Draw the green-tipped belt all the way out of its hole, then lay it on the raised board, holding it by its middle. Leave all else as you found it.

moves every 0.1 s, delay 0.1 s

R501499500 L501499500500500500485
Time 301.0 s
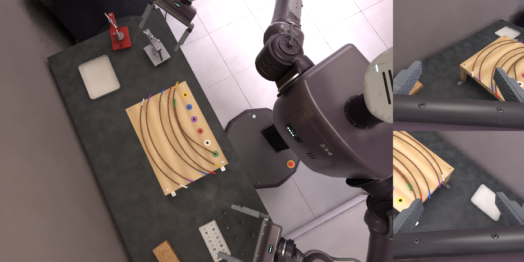C580 R470666355444560443417463543110e575661401 L518662217412538528532505595110e626685172

L500502507500501499500
L499507519499502497469
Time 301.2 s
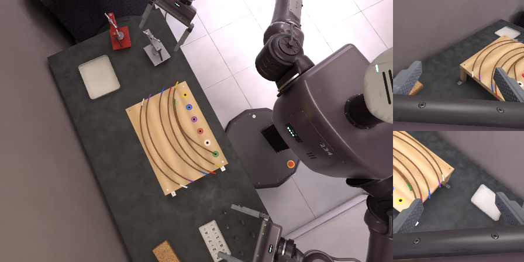C580 R470666355444560443417463543110e574661401 L517662218412539528532505594110e626685172

L497511532498503495500e476489493
L495515543497505493464e469478489
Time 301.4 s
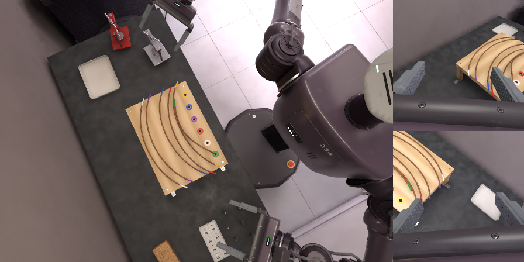C580 R470666355444560443417463543110e574661401 L517664223414542529534505594093e623684172

L494518547497506492500e460477492
L493520547497506492477e455477496
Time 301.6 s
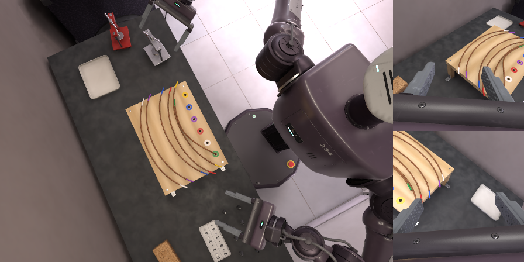C580 R470666355444560443417463543110e574661401 L515668233418547532538506592065e616680169

L493521547497506492500e454474499
L493522546498505492483e453476505
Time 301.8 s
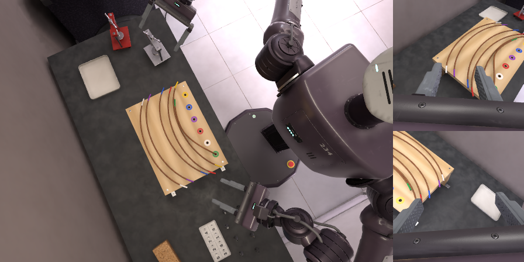C580 R470666355444560443417463543110e574661401 L513673244422553534543505590048e606675169

L492523545498505492500e452481512
L491525544497506492500e454482515
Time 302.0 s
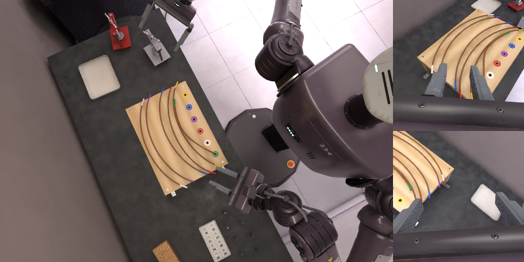C580 R470666355444560443417463543110e574661401 L511678254427558536547504588033e595669170

L489528541497506492500e458490520
L488531537498506492500
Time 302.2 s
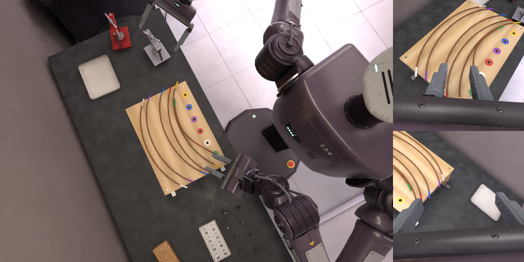C580 R470666355444560443417463543110e574661401 L509685264433564537551503586033e585665173

L488531530498505492500
L490527520498504494500
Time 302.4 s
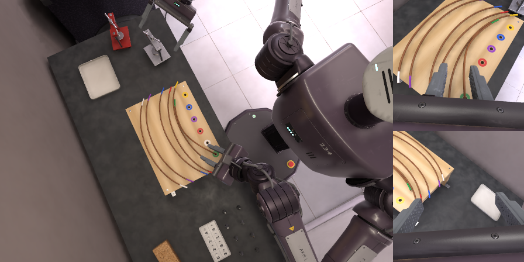C580 R470666355444560443417463543110e575660401 L506692272439569539555502584033e576666178

L494517511499503497500
L499507503
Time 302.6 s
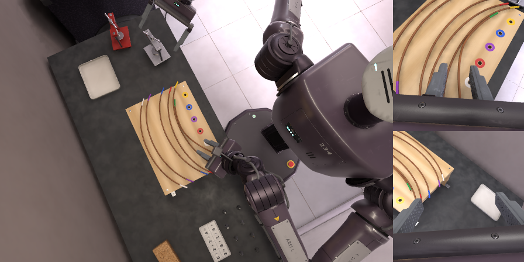C580 R470666355444560443417463543110e575661401 L503698276443572539557501582033e572667183

L501500500
hold
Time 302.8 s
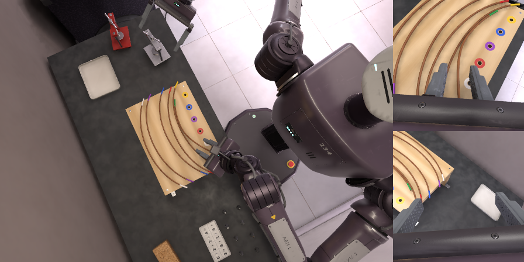C580 R470666355444560443417463543110e575661401 L503699276443572540557500582033e571668183

hold
hold
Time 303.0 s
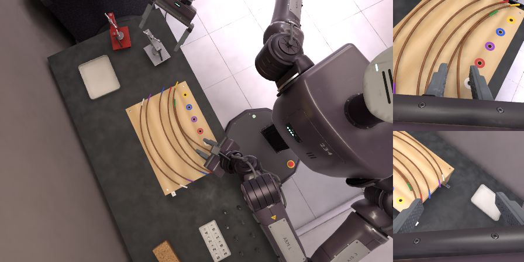C580 R470666355444560443417463543110e575661401 L503698276443572540557500582033e571668184

hold
L502498500
hold
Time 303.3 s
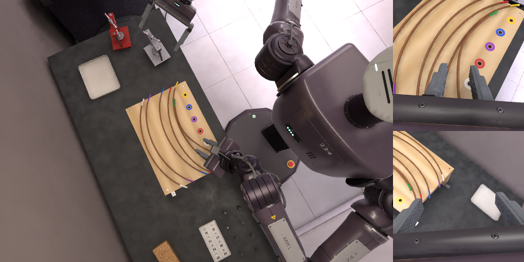C580 R470666355444560443417463543110e575661401 L503698276443572540557500582033e571668184

hold
L501501500
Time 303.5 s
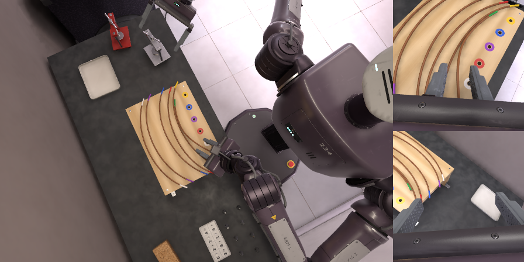C580 R470666355444560443417463543110e575661401 L503698277443572540557500582033e571668184

L497509502
L493517505500501500500
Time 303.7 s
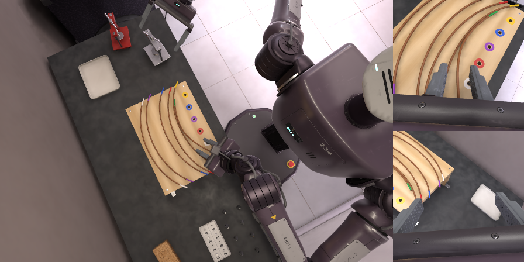C580 R470666355444560443417463543110e575661401 L503698277443572540557500582033e571668184

L492519507
L492517506500501500500
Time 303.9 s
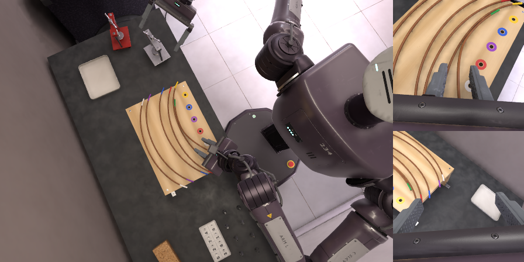C580 R470666355444560443417463543110e575661401 L501702278443572540558500581033e571670185

L495512504
L498507502
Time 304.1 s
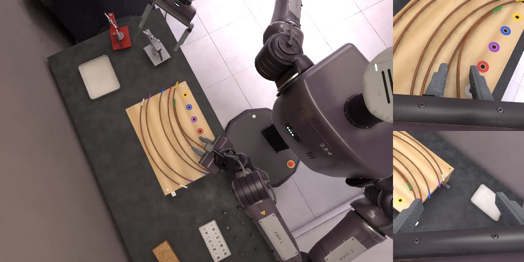C580 R470666355444560443417463543110e575661401 L499706279444572540559500581033e571672186

L500503501
hold
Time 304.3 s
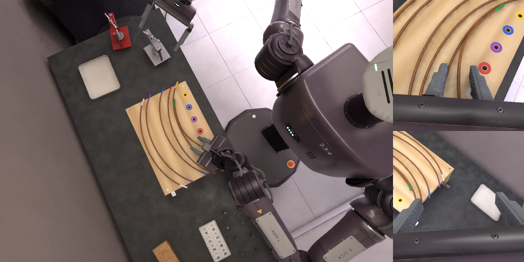C580 R470666355444560443417463543110e575661401 L498708280444572540559500581033e571673186

hold
L501499500500501500467
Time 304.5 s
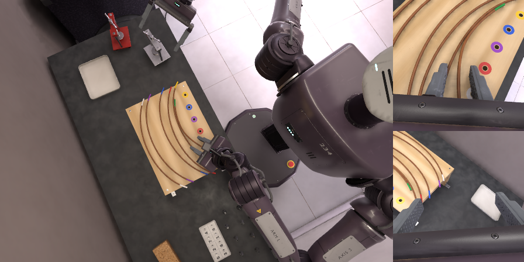C580 R470666355444560443417463543110e575661401 L498708280444572540559500581033e570673187

hold
L501500500
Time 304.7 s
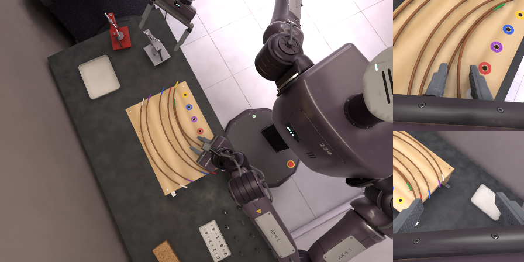C580 R470666355444560443417463543110e575661401 L498708280444572541559500580033e570673187

hold
hold
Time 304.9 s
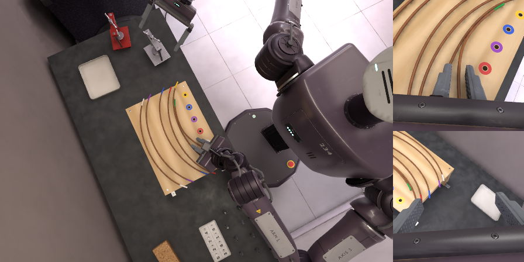C580 R470666355444560443417463543110e575661401 L498709280444572541559500580013e570673187

hold
hold
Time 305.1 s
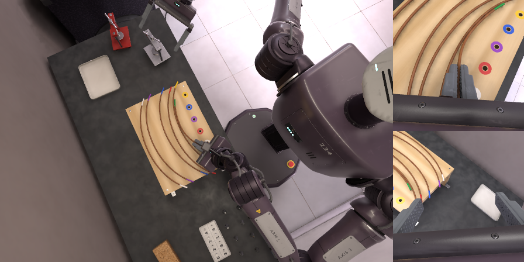C580 R470666355444560443417463543110e575661401 L498709280444572541559500580004e570673187

hold
L501490500
L501480500
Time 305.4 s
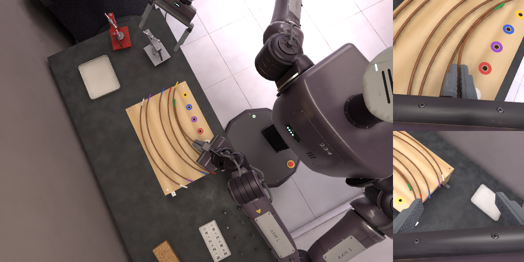C580 R470666355444560443417463543110e575661401 L498708280444572541559500580004e570673187

R502499500 L501470499
L501462499
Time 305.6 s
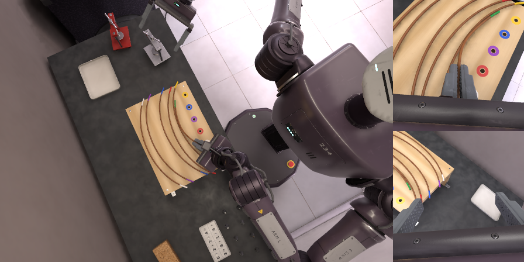C580 R470666355444560443417463543110e575661401 L498703280444572541559500580004e569671187

L501458499e488471502
L500458499e490461500
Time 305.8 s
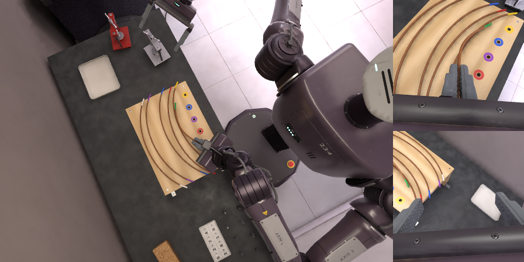C580 R470666355444560443417463543110e575661401 L498694280444572541559500580004e567666187

L498458498e494453498
Re497500501 L497460498e499451498
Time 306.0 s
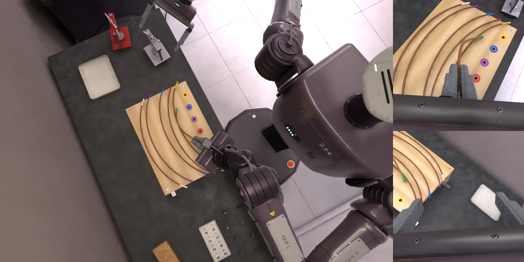C580 R470666355444560443417463543110e575661401 L497685280444572541559500580004e565658187

L497467498e501460500
L497475497e502475500
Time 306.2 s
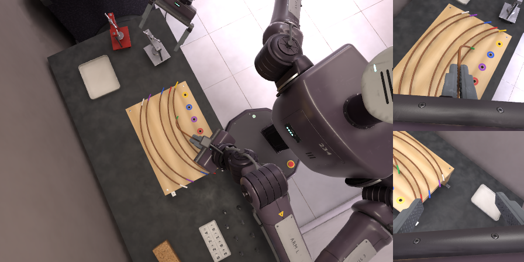C580 R470666355444560443417463543110e574661401 L496676279444572541559500580004e564647186

L498487498
L500495499
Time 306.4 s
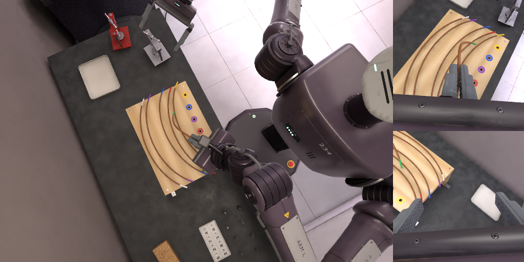C580 R470666355444560443417463543110e574661401 L495672279444572541559500580004e565641186

hold
hold
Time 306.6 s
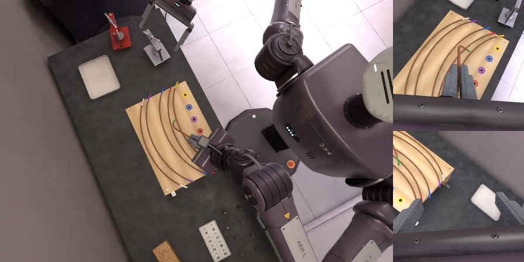C580 R470666355444560443417463543110e574661401 L495671279444572541559500580004e565640187

hold
hold
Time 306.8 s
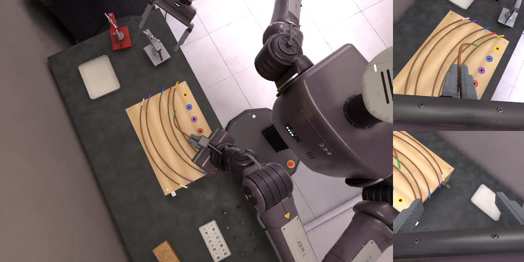C580 R470666355444560443417463543110e574661401 L495671279444572541559500580004e565640187

hold
L502500499
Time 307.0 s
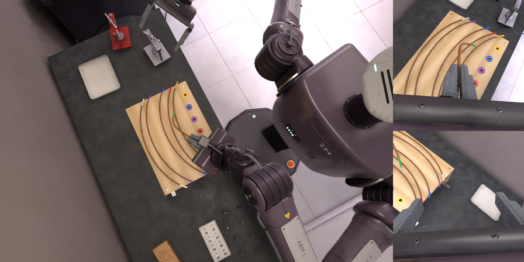C580 R470666355444560443417463543110e574661401 L495671279444572541559500580004e565640187

hold
hold
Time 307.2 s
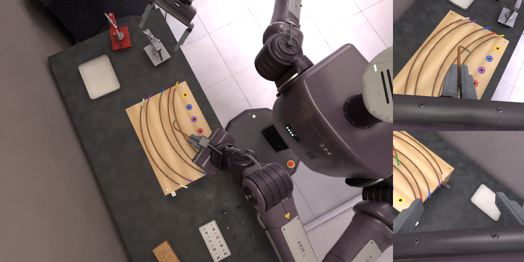C580 R470666355444560443417463543110e574661401 L495672279444572541559500580004e565640186

hold
L495508499501502501500
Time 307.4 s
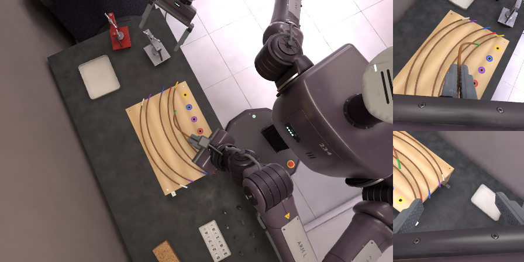C580 R470666355444560443417463543110e574661401 L495672279444572541559500580004e565640186

L487518498501504501500
L479525497501506501500
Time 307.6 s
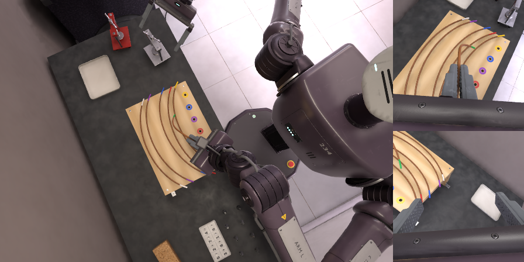C580 R470666355444560443417463543110e574661401 L493674278445572542561500579004e565642186

L474527498501508501500
L473530500501509501500
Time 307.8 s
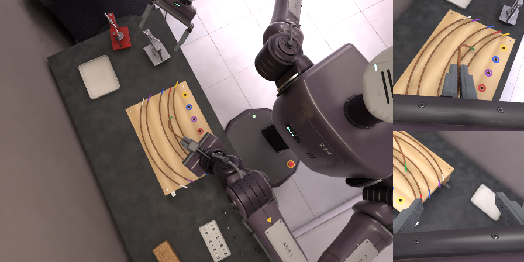C580 R470666355444560443417463543110e574661401 L488680278447571546565500576004e565646186

L474531501501509501500
L477532502501508501500
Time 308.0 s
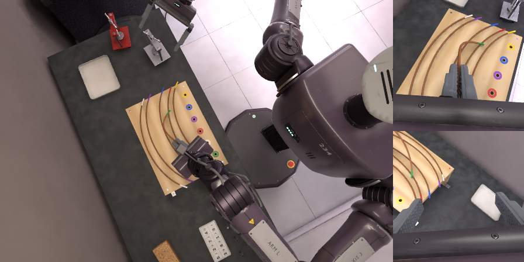C580 R470666355444560443417463543110e574661401 L481687278450571550571499571004e564650187

L479533502501508502500
L484532501501508502500
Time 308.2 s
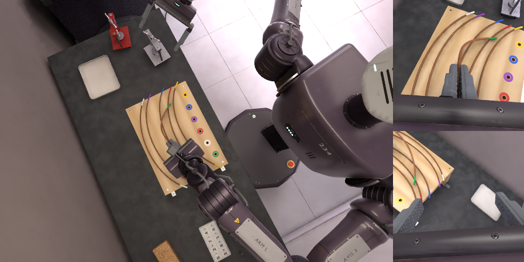C580 R470666355444560443417463543110e574661401 L476695279453570554575500566004e562653189

L489531500501507501500
L494526500501505501500
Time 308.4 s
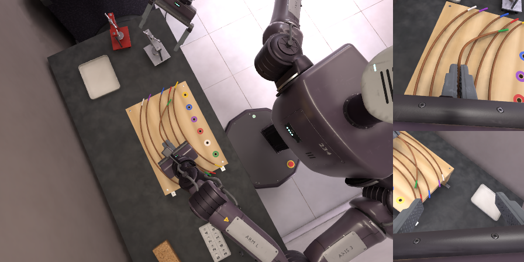C580 R470666355444560443417463543110e574661401 L472702279456569557579500561004e561657191

L497521500501504501500
L500514500501503501500
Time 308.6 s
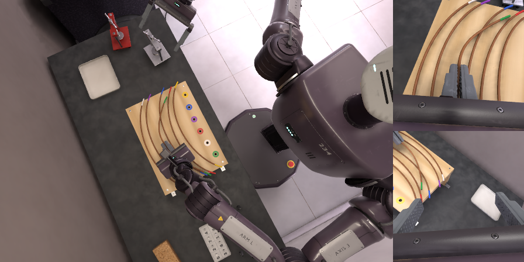C580 R470666355444560443417463543110e574661401 L471708279457569559581500558004e560660192

L501508500500502500514
L502503500
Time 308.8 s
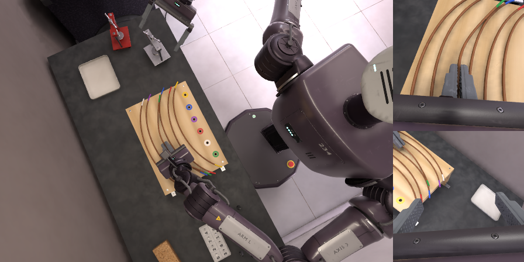C580 R470666355444560443417463543110e575661401 L471711279459568560582500557004e560661193

L502501500
L501500500
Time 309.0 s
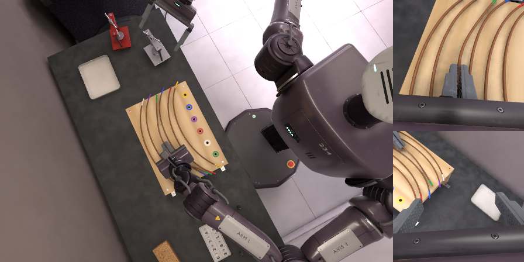C580 R470666355444560443417463543110e575661401 L471712279459568561583500556004e560661193

hold
hold
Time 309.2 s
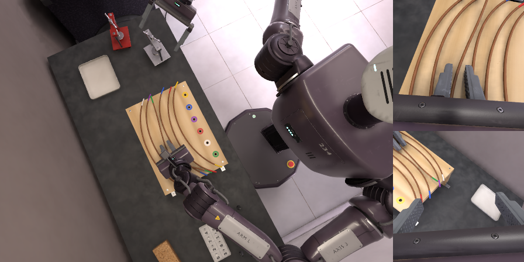C580 R470666355444560443417463543110e575661401 L470712279459568560583500556018e560662193

hold
hold
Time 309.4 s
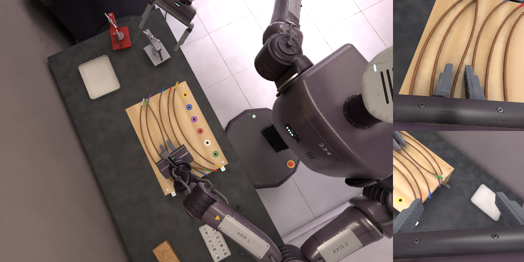C580 R470666355444560443417463543110e574661401 L470712279459568560583500556018e560662193

hold
L503492498
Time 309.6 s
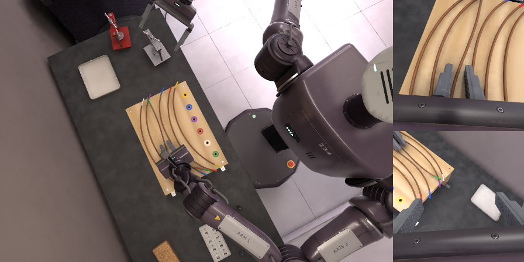C580 R470666355444560443417463543110e574661401 L470712279459568560583500556018e560662193

L505483495500500501540
L508474490500500501540
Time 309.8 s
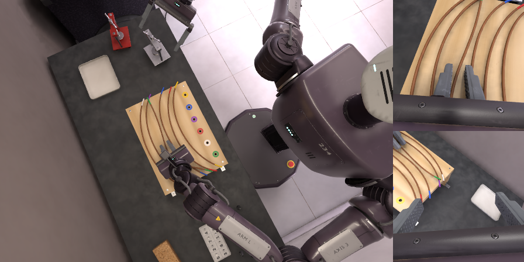C580 R470666355444560443417463543110e574661401 L471709279459568560583500556018e560661193

L512468484500500500540
L514467481500500500540
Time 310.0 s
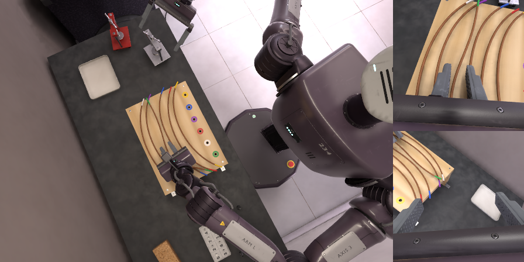C580 R470666355444560443417463543110e574661401 L473703276459568560583500556029e562659191

L516469479500500500540
L517471477500501500540
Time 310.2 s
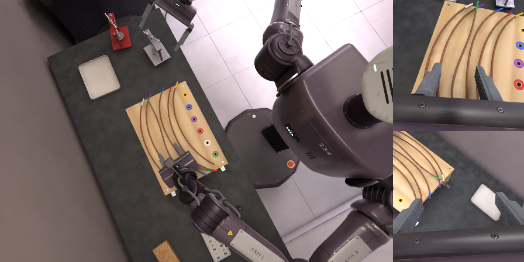C580 R470666355444560443417463542110e574661401 L476696272458568560582500557057e564655187

L517473477500501500540
L515478480500500499540
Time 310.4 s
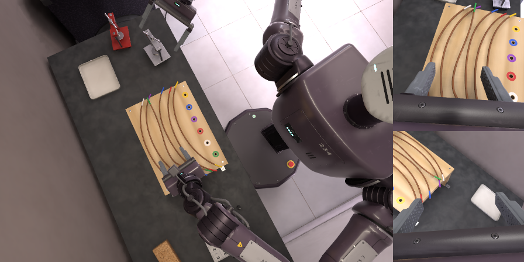C580 R470666355444560443417463543110e574661401 L479690266459568561583501556076e568653183

L513484484500500499527
L508491491500500500500
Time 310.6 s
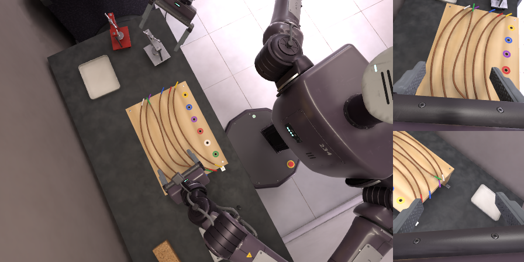C580 R470666355444560443417463543110e574661401 L482685262459568560583500556105e572650180

hold
hold
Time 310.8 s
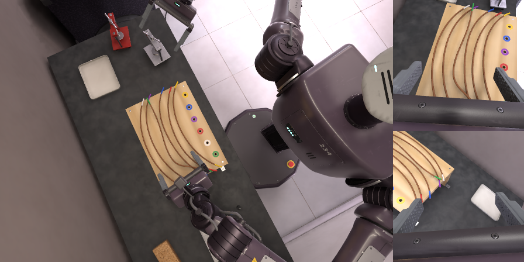C580 R470666355444560443417463543110e574661401 L483684260459568560583500556110e574650178

hold
hold
